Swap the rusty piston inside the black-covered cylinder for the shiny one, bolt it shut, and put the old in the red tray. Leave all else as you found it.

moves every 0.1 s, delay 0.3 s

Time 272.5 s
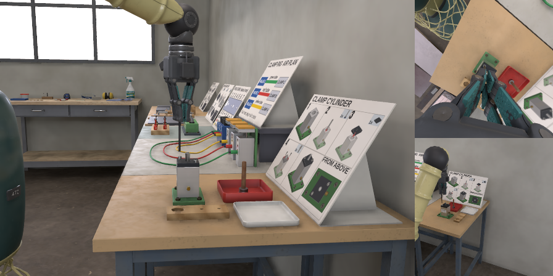C509 R484520487500600500574500568004e393436413

R500500505501442500500e525525476
R499501506501442501500e524526479
R498501505500442501500e523526481
R497501504500442500500e521526483
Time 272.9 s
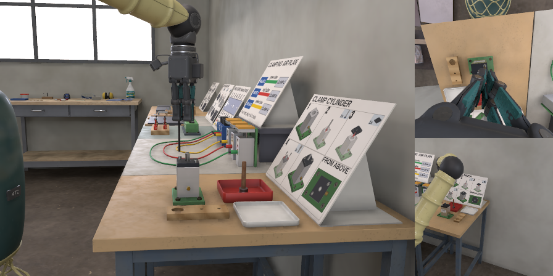C509 R485520488500600500506500600004e404447401

R497501504501442500500e520525484
R496501503501442501500e519525486
R496501502500442501500e518525487
R495501501500443500500e517525488
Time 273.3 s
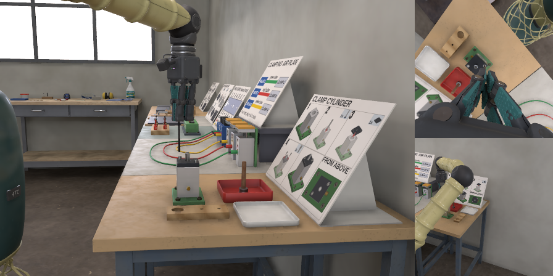C509 R484520490500600500420500560004e413458393

R495500500500444500500e515524488
R496500499501444501500e515524490
R497501499501445501500e514524491
R497501498500445500500e514524491
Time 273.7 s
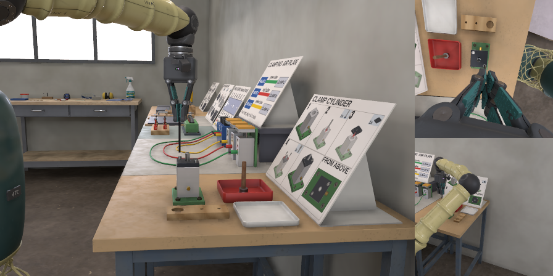C509 R482520490500600500401500489004e420469388

R497501496500444500500
R498501496500445501500e512523493
R499502496500446501500e512524494
R500502496500447500500e512523495
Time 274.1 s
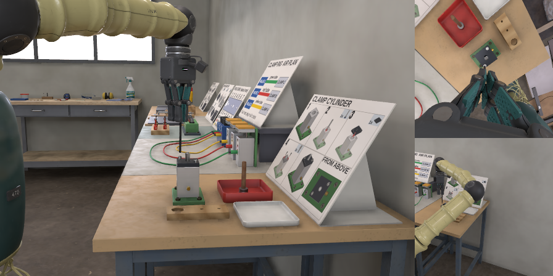C509 R481520489500600500441500419004e426479383

R500501496501450500500e510520496
R501501497500454501500e509518497
R501501498500464501500
R501501499500475500500
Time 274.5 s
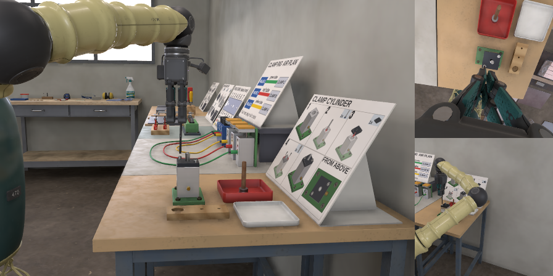C509 R481521487500600500518500402004e430489381

R500501500500487500500
R500503500500496500500
R500504501
R500504500
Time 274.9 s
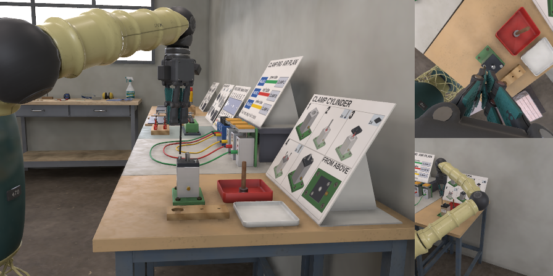C509 R481522486500600500562500421004e432493380

R500504500
R500504500e502505499
R500503501
hold
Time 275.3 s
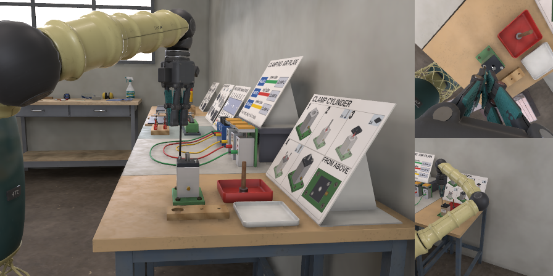C509 R481523486500600500562500422004e432493380

hold
R499502501500510500500
R499501502500522500500
R498501503499536500500e494488502
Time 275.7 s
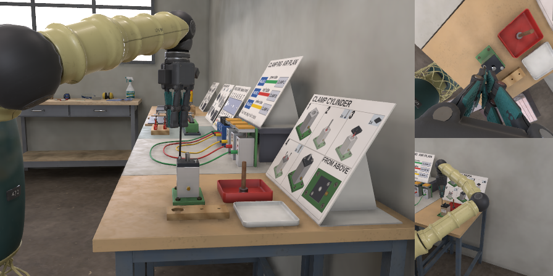C509 R481524486500600500562500422004e433494380

R498501505499546500500
R499501505499551499500e491481504
R500501505500553499500e491480505
R501501505500553500500e490479506
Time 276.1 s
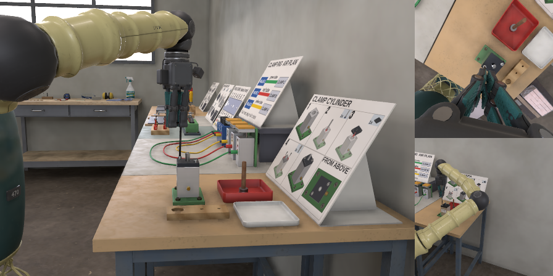C509 R481524487500600500527500404004e430488381

R501501505500553500500e490478507
R502501505500554500500e489478508
R503501504500555500500e488478509
R504501503500556500500e488478510
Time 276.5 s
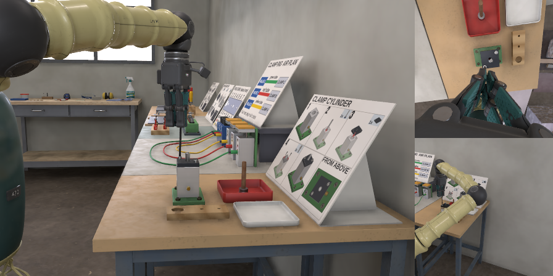C509 R481524489500600500450500413004e426479384

R504501502499556500500e487477510
R505501501499556499500e486477511
R505501499499556499500e485477511
R505501498499556500500e484476512
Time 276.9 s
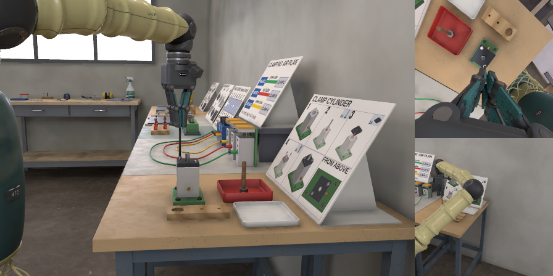C509 R482524491500600500401500489004e421469388

R504501497499557500500e483475514
R503501496499558500500e482475515
R503501495499558500500e480474517
R502501495499559500500e480474519
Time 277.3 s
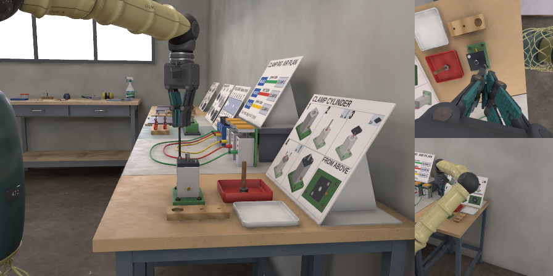C509 R484524490500600501419499559004e414459393

R500501495499559500500e479474521
R499501495499559500500e477474523
R498501495499558500500e476475525
R497501495499558500500e475475528
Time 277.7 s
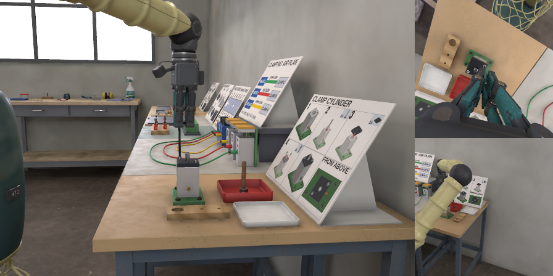C509 R485524489500600501495499600004e405448401

R496501496499558500500e473475532
R495501497499559500500e472475536
R495501498499558500500e472477540
R495501499498558500500e472479545
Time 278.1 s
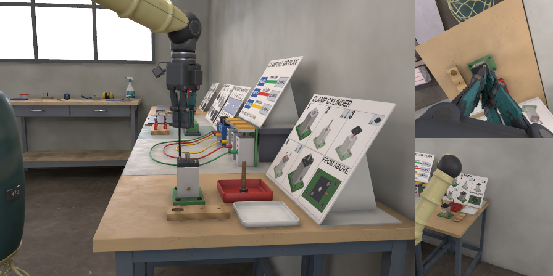C509 R485524486500600501574500568004e394437412

R495501500498558500500e473481549
R495501501498557500500e474484551
R495501502498552500500e478489549
R496501502498543500500e482493543
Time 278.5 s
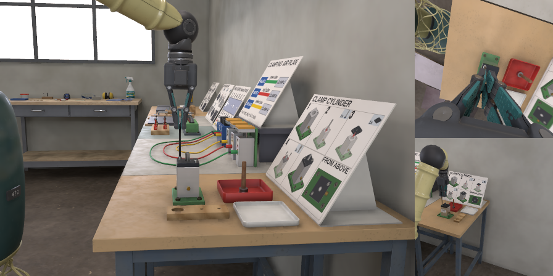C509 R482525486500600502597501476004e383428430

R498500502498532500500e488496534
R499499501499519500500
R500496500499505501500
R500492500500497500500
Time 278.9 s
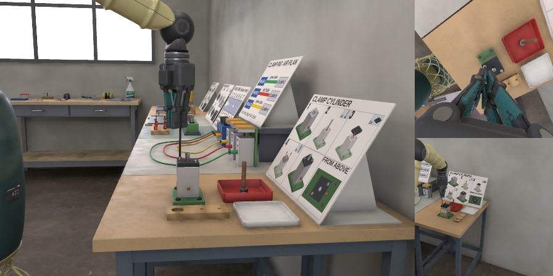C509 R481525486500600500562500421004e375425447

R500489500
R499490500
R499494501
hold
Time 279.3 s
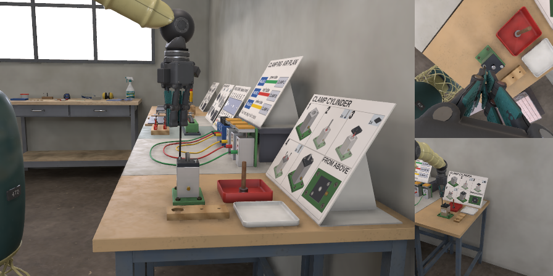C509 R481522486500600500559500420004e374424448

hold
R502500500500489500500
R503500499500477500500
R503500498500465501500e516506466
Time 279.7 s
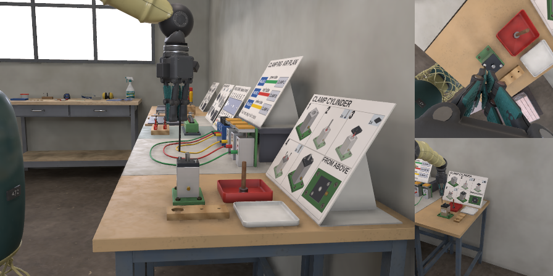C509 R481521486500600500560500420004e373424448

R503500498500454501500
R504500498500447500500e524512453
R505500500501444500500e526516452
R505501501501443501500e528519456
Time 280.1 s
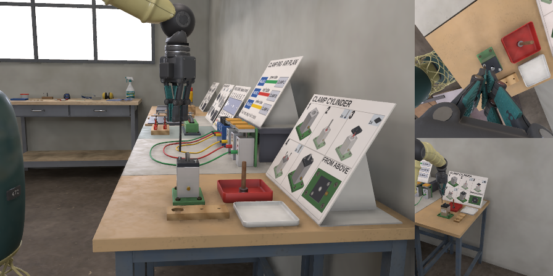C509 R482520486500600500591500459004e379427436

R504501502501443501500e528521460
R504500503501443500500e527522463
R503500504501442500500e527524467
R502501505500442500500e527525471
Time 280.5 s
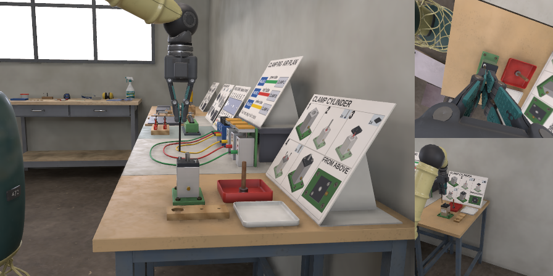C509 R484520486500600500591500542004e390434416

R502501505500442500500e526526475
R501500505500442501500e525526477
R499500505501442501500e524526480
R498501505501442500500e522525482
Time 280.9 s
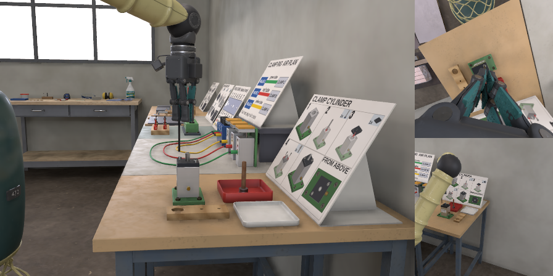C509 R485520488500600500536500593004e402445403

R497501505500442500500e521526483
R497501504500442500500e521526485
R497501504500442501500e519525487
R495501503501442501500e518525488
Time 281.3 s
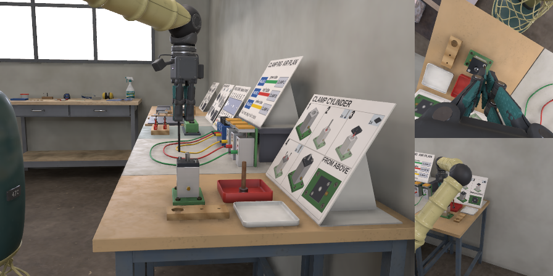C509 R484520490500600500442500582004e411456395

R495501502501442501500e517525488
R495500500500444500500e516524489
R496500499500445500500e515523490
R496501498500445501500e513523491
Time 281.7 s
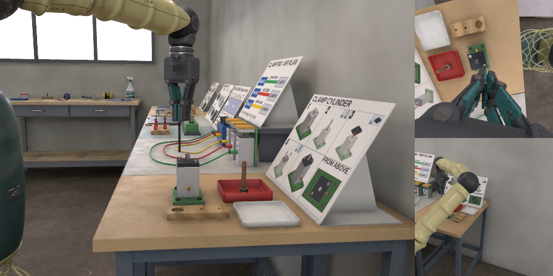C509 R483521491500600500400500508004e419467389

R496501497500444501500e513524491
R497502497501444501500e513524492
R498501497501445501500e512523493
R498501496500446500500
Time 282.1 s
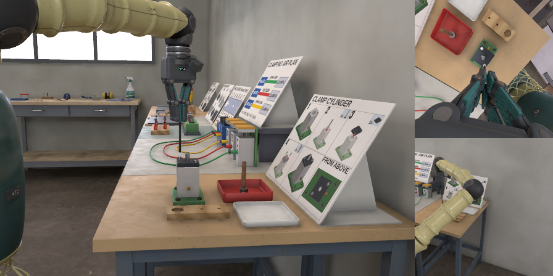C509 R481521490500600500427500431004e425477384

R499501495500446500500e511522494
R500501496500449500500e512523495
R502502496500452501500e505512497
R502501497500460501500e498499499
